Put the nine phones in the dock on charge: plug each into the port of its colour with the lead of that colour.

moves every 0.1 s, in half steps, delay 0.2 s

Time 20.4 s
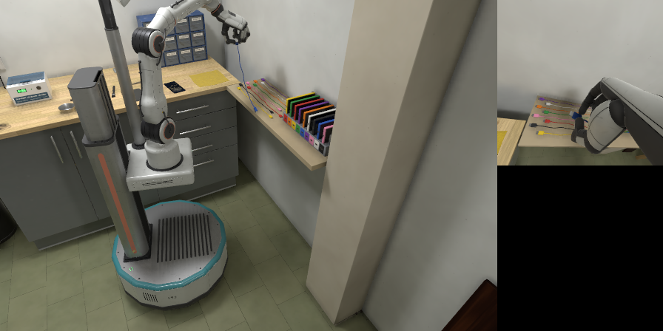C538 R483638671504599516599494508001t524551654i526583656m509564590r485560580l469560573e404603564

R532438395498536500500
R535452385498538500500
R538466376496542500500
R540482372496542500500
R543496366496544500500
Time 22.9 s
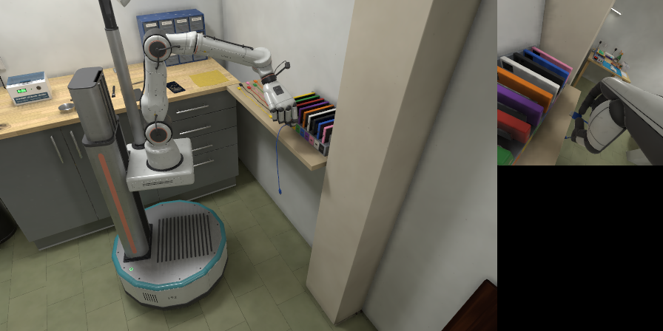C538 R541690555516599502543495410001t525551654i526583656m509564590r485560580l469560573e414604558

R506518500
R504510500
R500504500
hold
hold
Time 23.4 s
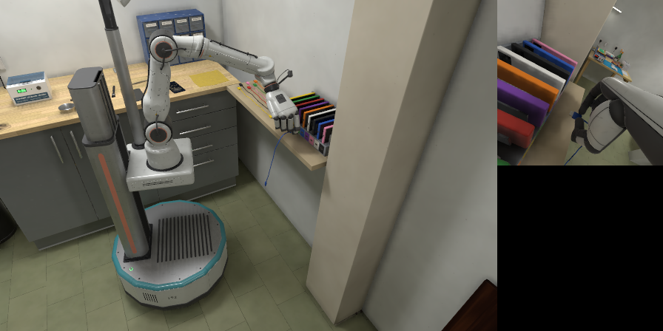C538 R543697554517599501542494409001t525551654i526583656m509564590r485560580l469560573e419605559

hold
hold
hold
hold
R498498500
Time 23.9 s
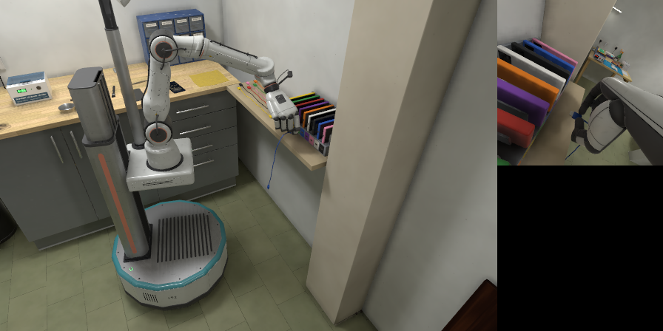C538 R543698554517599501542494409001t525551654i526583656m509564590r485560580l469560573e419605559

hold
hold
R498500500
hold
hold
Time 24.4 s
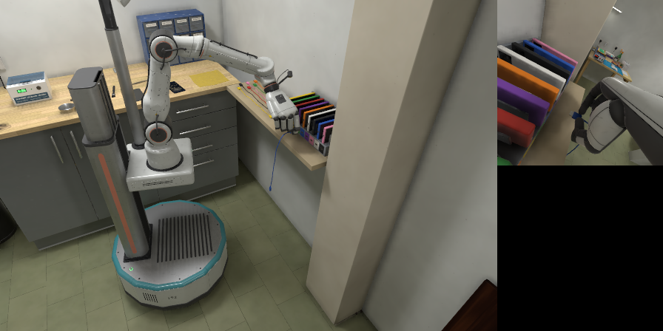C538 R543697554517599501542494409001t525551654i526583656m509564590r485560580l469560573e419605559

R498498498
hold
hold
hold
hold
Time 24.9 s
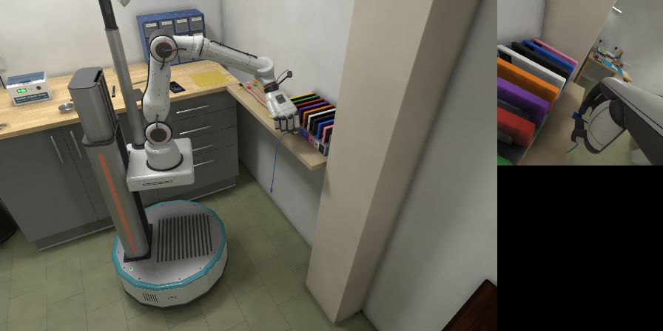C538 R543698554517599501542494409001t525551654i526583656m509564590r485560580l469560573e419605559

hold
hold
hold
hold
hold
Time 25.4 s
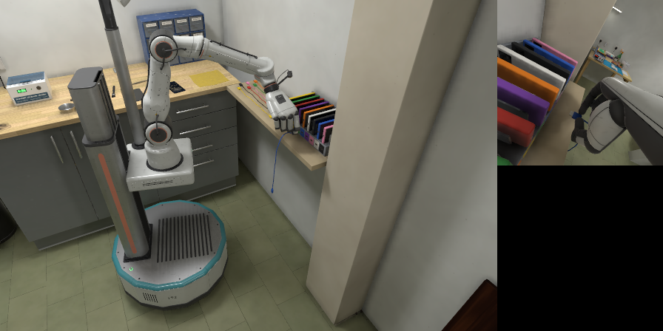C538 R543698554517599501542494409001t525551654i526583656m509564590r485560580l469560573e419605559

hold
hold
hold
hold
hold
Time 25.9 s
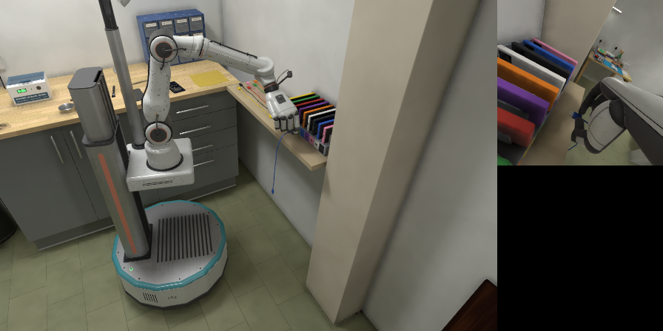C538 R543698554517599501542494409001t525551654i526583656m509564590r485560580l469560573e419605559

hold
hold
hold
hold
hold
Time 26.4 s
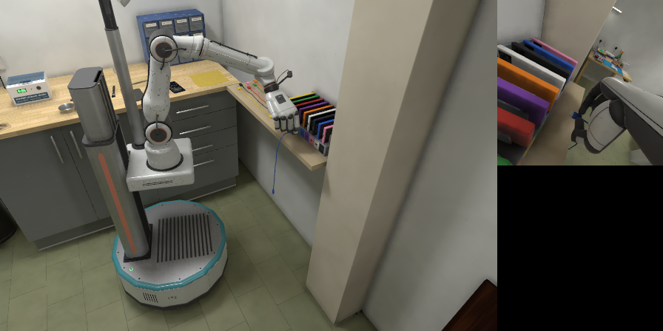C538 R543698554517599501542494409001t525551654i526583656m509564590r485560580l469560573e419605559

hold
R498504500
R496514502502498500500
R494526504502496498500
R492534505502496498500
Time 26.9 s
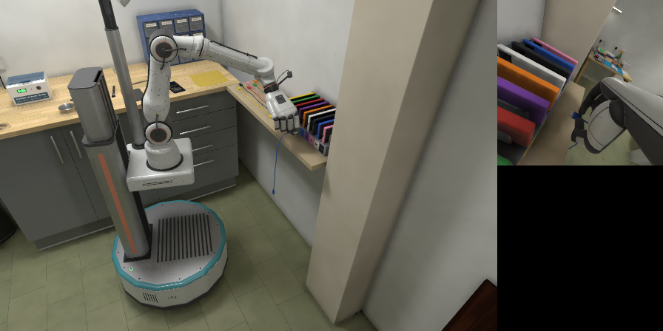C538 R543699555517599501542494410001t525551654i526583656m509564590r485560580l469560573e419605559

R493538507500496500500
R493536507500496500500
R494530504502496498500
R496522502
R498512500
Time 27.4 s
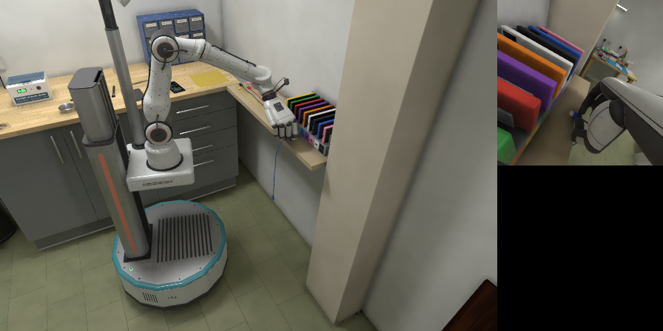C538 R542708556517598503546494411001t525551654i526583656m509564590r485560580l469560573e420605559

R498506500
R498502498
hold
hold
R498498498
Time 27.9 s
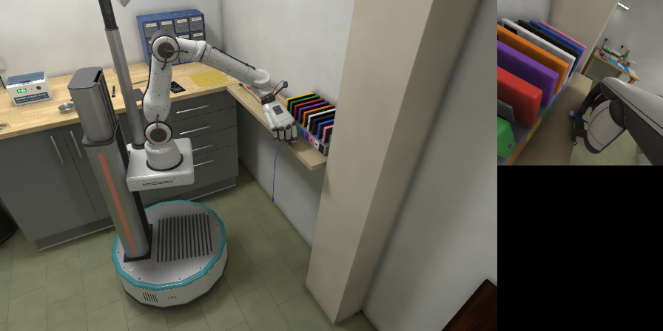C538 R541711557518598503546495411001t525551654i526583656m509564590r485560580l469560573e421605559

R498494498
hold
hold
hold
R502492502
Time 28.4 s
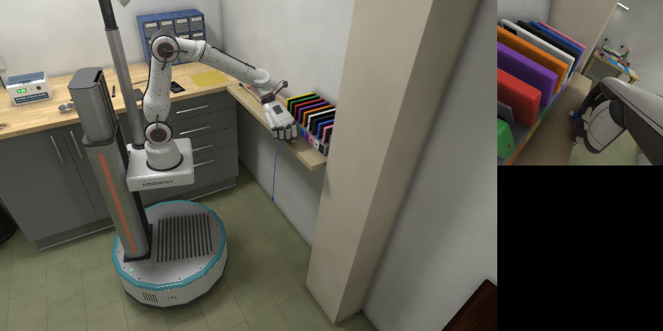C538 R541710557518598503546495411001t525551654i526583656m509564590r485560580l469560573e420605559

R508484505
R517474509502502502500
R521468512504502502500
R517472509504502502500
R510480505
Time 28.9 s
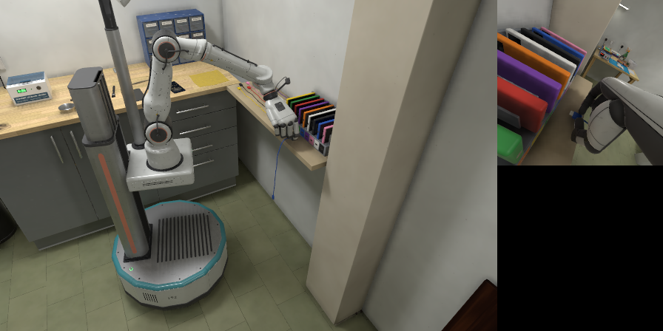C538 R544706558517598504545496411001t525551654i526583656m509564590r485560580l469560573e421606559

R504490502
hold
R498498500
hold
hold
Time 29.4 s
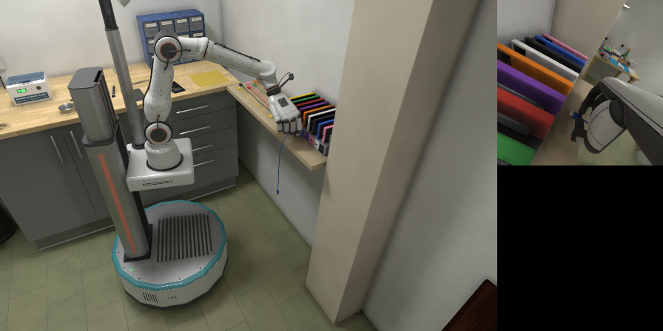C538 R546703560516598505545497411001t525551654i526583656m509564590r485560580l469560573e423606560

hold
hold
hold
hold
hold
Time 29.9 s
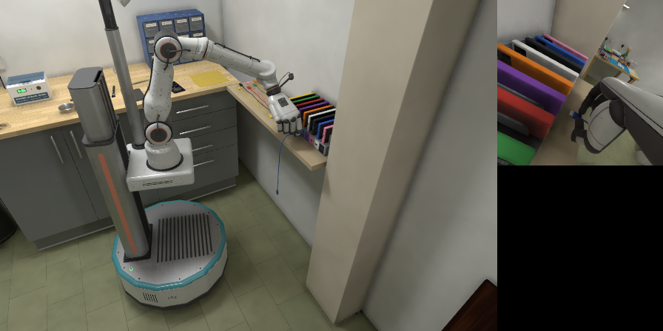C538 R546703560517598505545497411001t525551654i526583656m509564590r485560580l469560573e423606560

hold
R500498498
R504500502
R510504505
R515508507
R519508509
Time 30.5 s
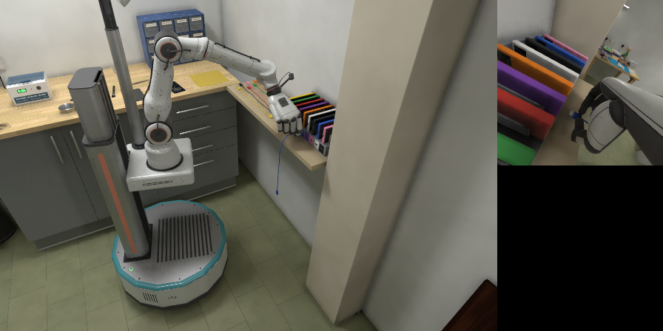C538 R547703560517598505545497411001t525551654i526583656m509564590r485560580l469560573e423606560

R517504509500500500500
R513502507
R508500503
R506498502
R502498500
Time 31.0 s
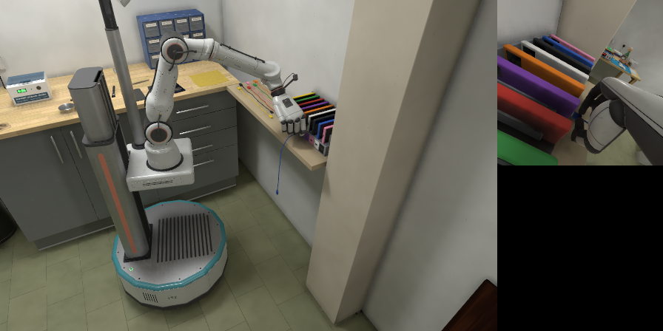C538 R551705562516599505545497411001t525551654i526583656m509564590r485560580l469560573e428608562

hold
hold
hold
hold
hold
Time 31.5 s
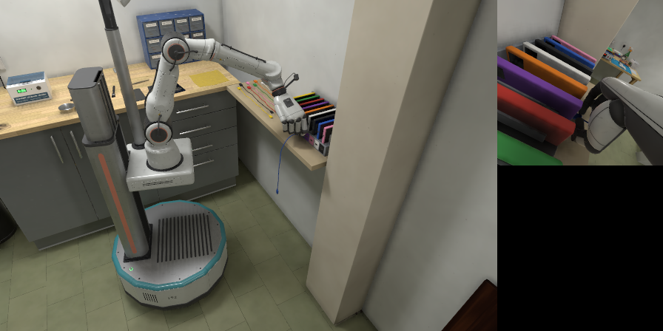C538 R552705562516599505545497411001t524551654i526583656m509564590r485560580l469560573e429608562

hold
R500498500
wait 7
Rt500513494i502488495m500500499r500501499
R502498502t501513493
Rt501514493i503487494
R502498504i503486493
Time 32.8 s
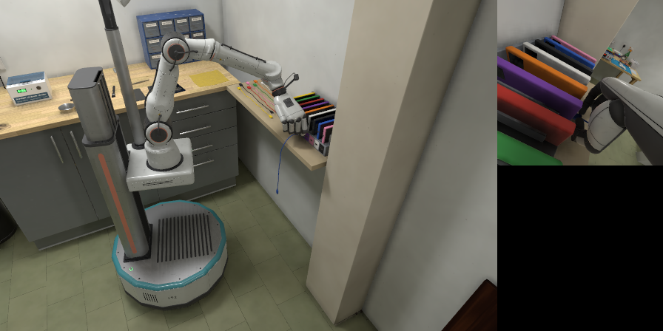C538 R552705562516599505545497411000t524552654i525583656m509564589r486561580l469560573e429608562

R502498502
hold
R502498500
R504498500
hold
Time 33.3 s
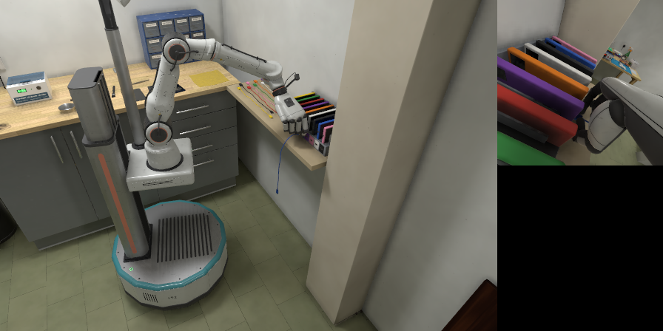C538 R553705563516599505545497411000t522552654i526583657m509564589r486561580l469560572e430608562

R502500500
hold
hold
Rt506513494
hold
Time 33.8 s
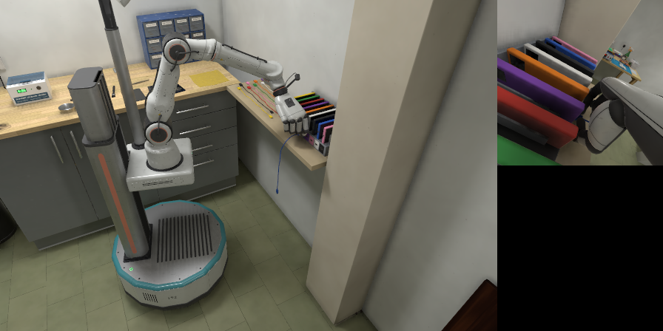C538 R553705563516599505545497411000t521552654i526583657m509564589r486561580l469560572e430608562

hold
R500498500
hold
R500498498
R498498498
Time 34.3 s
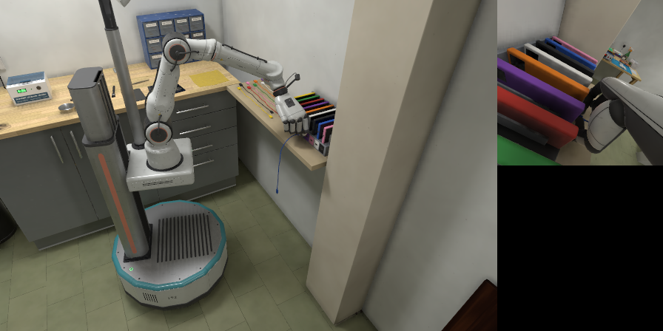C538 R553705563516599505545497411000t524552654i526583657m509564589r486561580l469560572e430608562

R498498496
hold
hold
hold
hold
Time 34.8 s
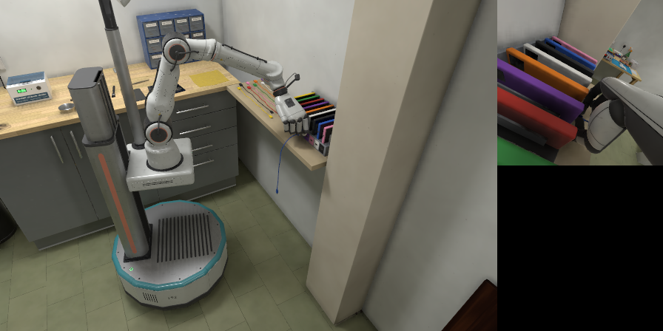C538 R553705562516599505545497411000t524552655i526583657m509564589r486561580l469560572e430608562

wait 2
R498498500
R500498502
hold
R502498504
R502498506
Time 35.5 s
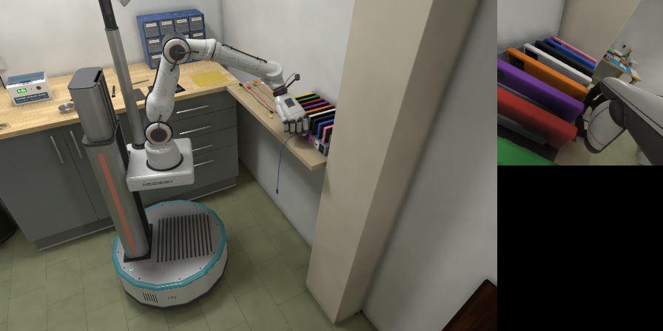C538 R553705562516599505545497411000t524552655i526583657m509564589r486561580l469560572e430608562

R500500506
R500500504
R502498502
hold
hold
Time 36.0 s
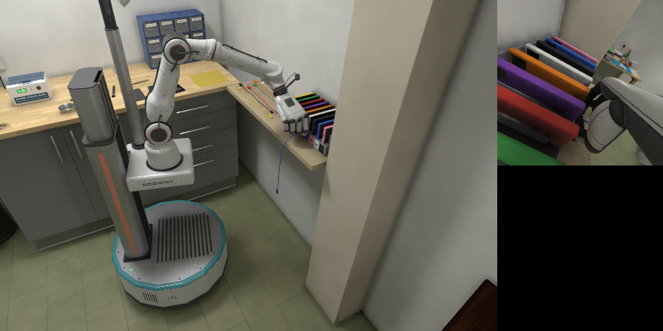C538 R553705563516599505545497411000t524552655i526583657m509564589r486561580l469560572e430608562

R498498500
hold
hold
hold
hold
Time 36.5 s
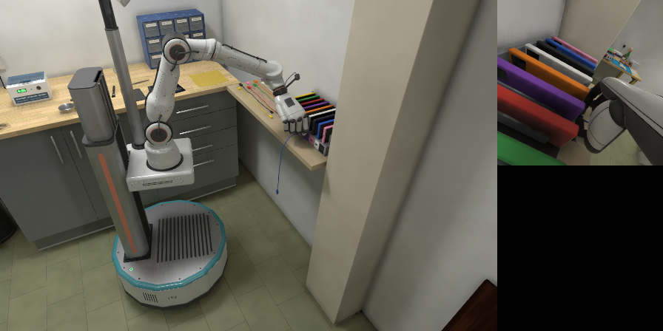C538 R553705563516599505545497411000t524552655i526583657m509564589r486561580l469560572e430608562

hold
hold
hold
Ri502487493
Rt502506497i501494497
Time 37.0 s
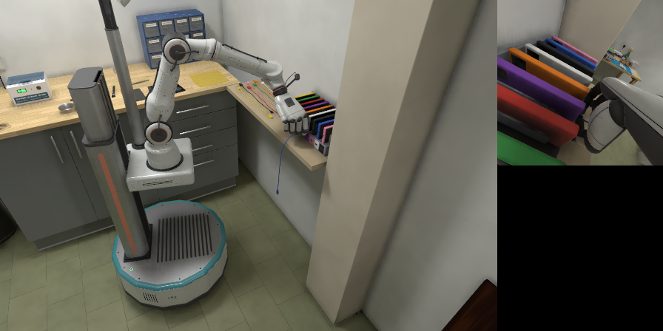C538 R553705563516599505545497411000t524552655i526583657m509564589r486561580l469560572e430608562

R502498500t500499500i500500501
Ri500501500
R500500500t500498500i500502500r501500500l499500500
Rt500496500i500503499m500500501r501500501l499500501
Rt500494500i499505500m500499507r500500504l499500504
Rm500497510r499498505l502497507
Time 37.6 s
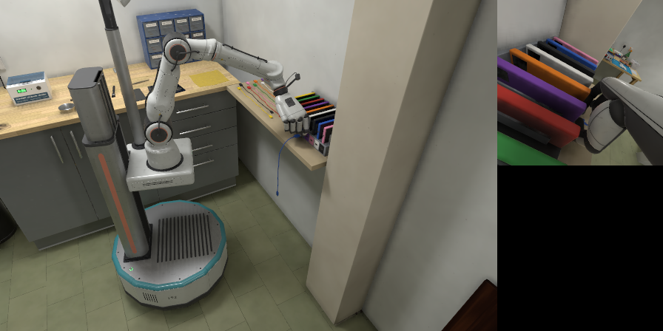C538 R554705563516599505545497411001t525551655i526584657m509564589r486561580l469560572e430609562

Rm500498511r499497510l503495506
Rm500500508l502497505
Rm500501506r500501505l501499505
Rr500500503
Rr500500503
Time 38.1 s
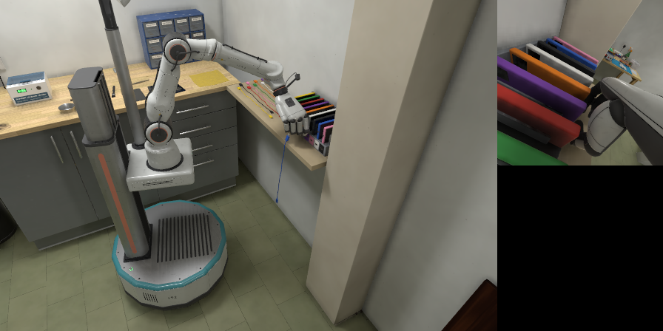C538 R554705563516599505545497411008t524545654i525589657m509561601r486558589l470555580e430609562

R498498498m500500501r500499502l500500502
R496498498r500499502
Rr500499501
R496498498
R496496498
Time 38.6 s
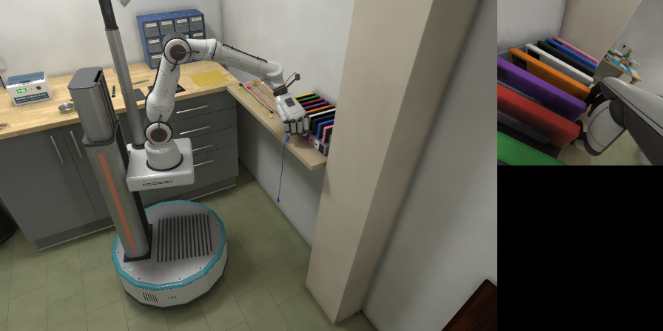C538 R553705563516599505545497411009t524545655i525589657m509562605r486558593l469555585e430608562

R496492496
R489492493502502500500
R481494490502506500500
R479500488502508498500
R481504488502506498500
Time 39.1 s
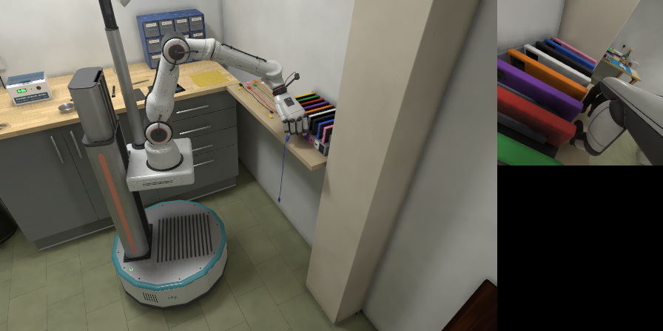C538 R552704562516598506544498410009t524545655i525589657m509562605r486557594l469555585e429608562

R485508491502504500500
R494508497
R498508498
hold
hold
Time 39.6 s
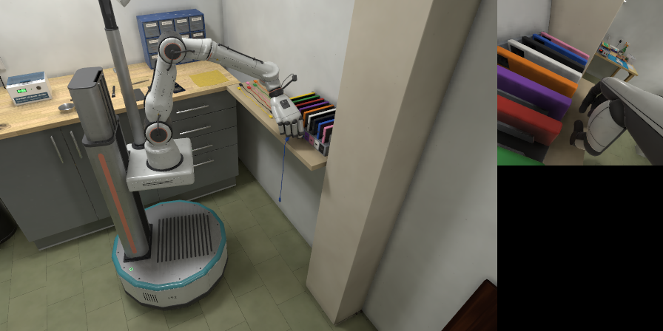C538 R549705560518598507540499408009t524545655i525589657m509562605r486557594l469555585e426607561

Rt500503500i500496500
Rt500505500i500494500
hold
Rt500503500i501494499
Rt500502500i501494499
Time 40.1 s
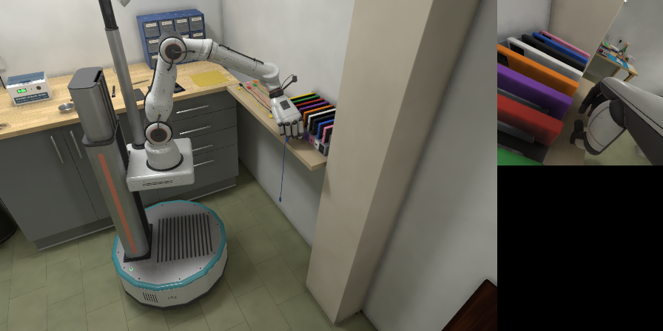C538 R549706560517598506540499408005t525547654i525586657m509562605r486557594l469555585e427607561

Rt500502500
Rt500503500i500495500
Rt500504500i500496500
Rt500504500i500496500
Rt500504500
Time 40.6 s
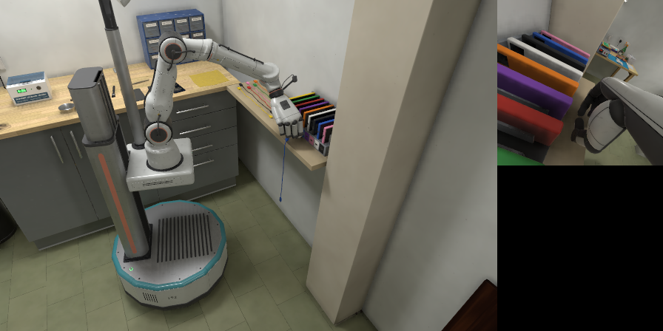C538 R549706560517598506540499408000t525551655i526578656m509562605r486557594l469555585e427607561

Rt500504500i500498500
Rt500504500
Rt500501499i500498499
Rt500502498i501496498m500500498r500500497l501500497
Rm500500496r500500496l501501496
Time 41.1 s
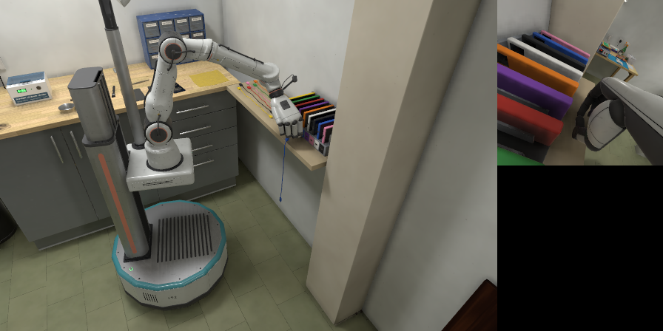C538 R549706560517598506540499408000t524557655i526575657m509562605r486557594l469555585e427607561

R502498502t500502499m500500495r500500496
R506498503m500500496r500500496l500501497
R508498503i500498499m500500496r500501497l500501497
R508496503r500501497
R508496505
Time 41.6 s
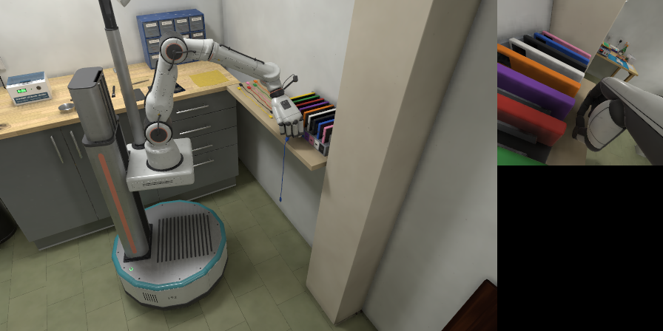C538 R550706561517598506540499408000t524556654i527574656m509562600r486557589l470557580e427607561

R508498505
R506500503
R506498502t500501499
hold
Ri500499499
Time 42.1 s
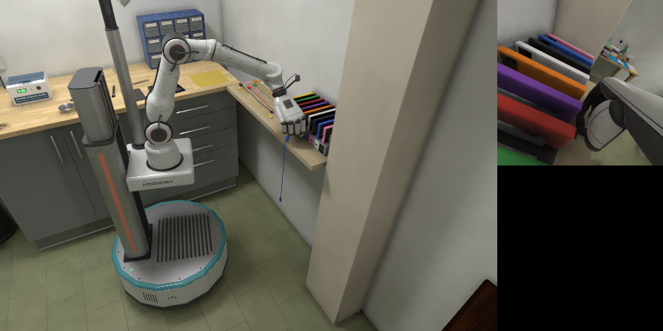C538 R552706562517598506540499408000t524556654i527574656m510562597r486558587l469557578e430608562

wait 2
R498496500
R498492498t500497500i500505500m499500502r500500501l501499501
R496486498t500489500i499514500m499499504r500500503l500500502
R492482495t500484502i498518500m500498505r500498505l500499502
R483474491t500487501m500499505l500500502
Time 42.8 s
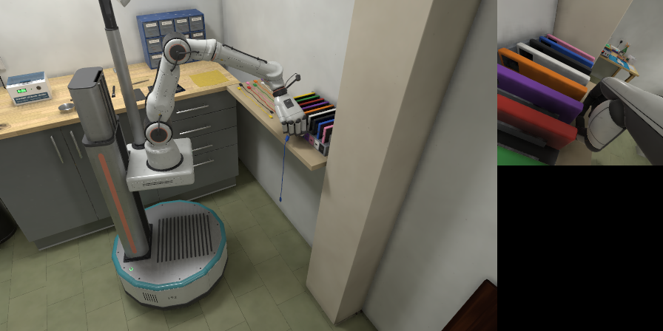C538 R553705562517598506540499408000t524556654i527575656m509562598r486558587l470557578e430608562

R475470488i498507500m500500503r500500503l500500502
R469466486t500498499m500502503r500501502l500500502
R467466487500500498500r500501502l500500502
R465472489502500494500
R465482493503498488500t500501500l501499502
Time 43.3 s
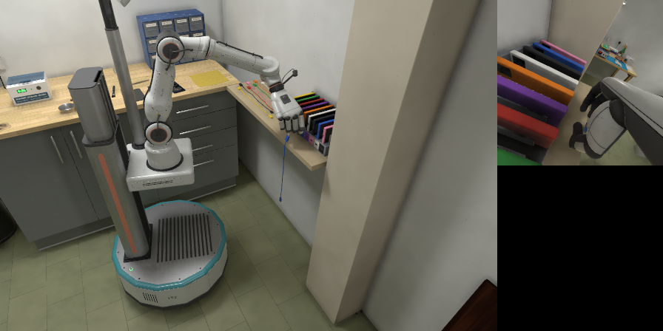C538 R548699560518598506540499408016t524540655i524593656m509561604r486557592l469557582e423606560

R468496499504496478500
R470508504508496469500
R473516508507494467500
R477518510508494469500
R483514509506496477500
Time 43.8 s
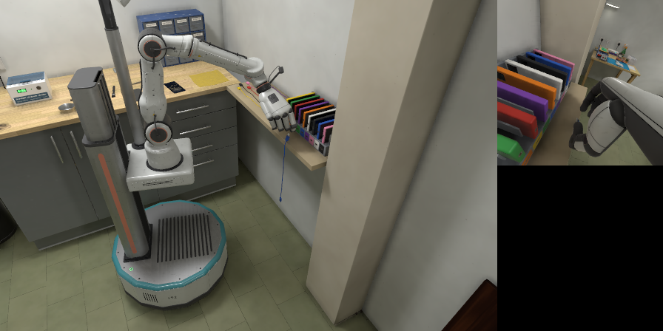C538 R540696559533594511542496409016t524541655i524594656m509562605r486557594l470556584e407603556

R490508505505498488500
R496504500502500494500
R498502498
hold
hold
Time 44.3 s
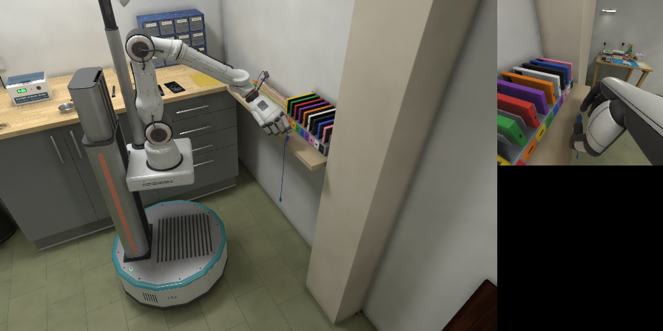C538 R537699561549586517544492411016t524541655i524594656m509562605r486557594l470556584e399603554

hold
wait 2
R502504494
R503510488
R506518479502498502500
R506522477
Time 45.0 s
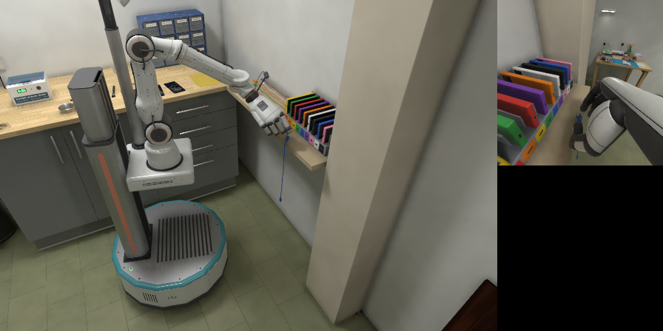C538 R538699561549586516544492411016t524541655i524594656m509562605r486557594l470556584e399603554

R508524477
R509522483
R509522491
R508520499
R506514503
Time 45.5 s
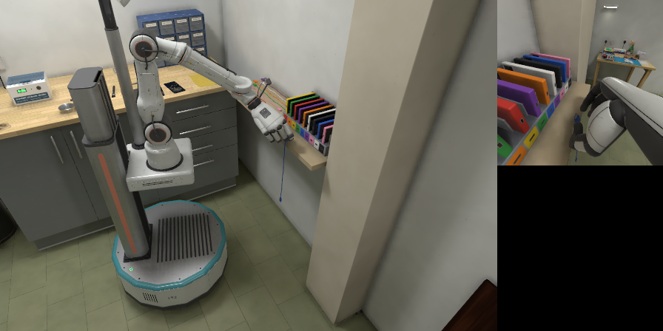C538 R540705556548586518545494411016t524541655i524594656m509562606r486557594l470556584e403603555

R504510502
R502504500
hold
hold
Rt500502500i500498500
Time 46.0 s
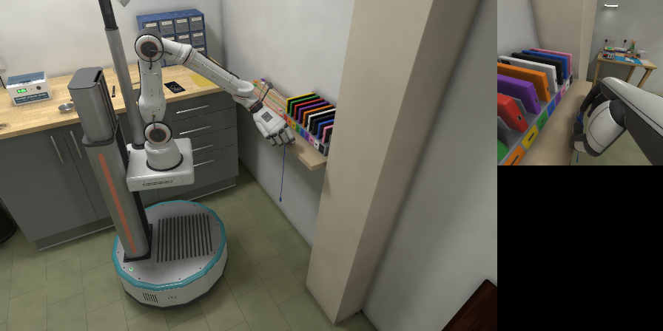C538 R542709556548586518545493411016t524541655i524594656m509562606r486557594l470556584e407603556

Rt500504500i500496500
hold
Rt500503500i500496500
Rt500502500i500496500
Rt500502500i500496500
Rt500502500i501496500
Rt500503500i501496500
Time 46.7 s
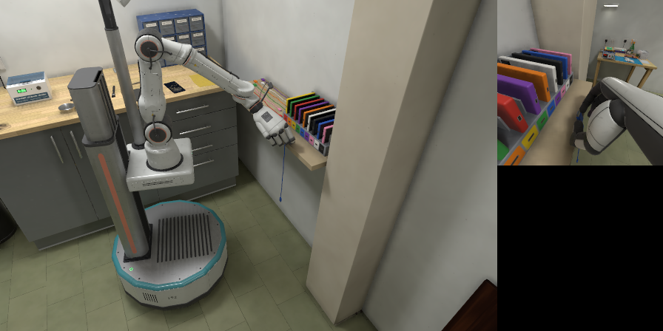C538 R542709556548586518545493411009t524545655i525589657m509562605r486557594l470556584e407603556

Rt500503500i500496500
Rt500504500i500496500
Ri500495500
Rt500501499i500498499m500500499
Rt501504497i501494496m500500496r500501496l500500497
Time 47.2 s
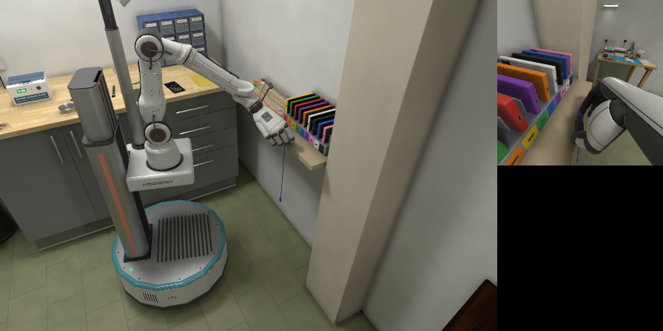C538 R542709556548586518545493411003t524548655i525584657m509562606r486557594l470556584e407603556

Rt501509495i502491494m500499495r500500496l501500496
Rm500500495r500500496l501501496
R500496500t501510496i501491496m500500495r499500496l501501496
R500490500m500500495r499500496
R500482500m500500496r500501496l501501497
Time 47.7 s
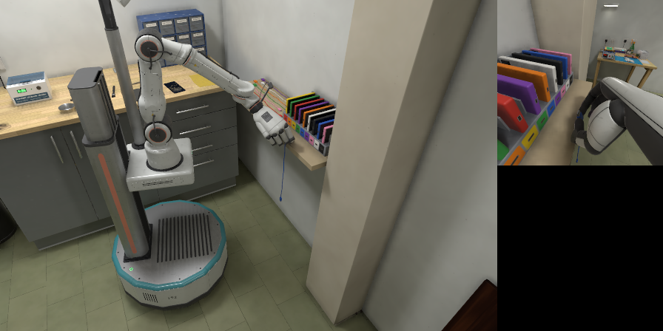C538 R542709556548586518545493411001t524549654i526581655m509561601r486557590l470556581e407603556

R498476500m500500496r500501496l500501497
Rt502510496m500500496r500501496l500501497
R500494498
R500500498m500501496r500501496l500501497
hold
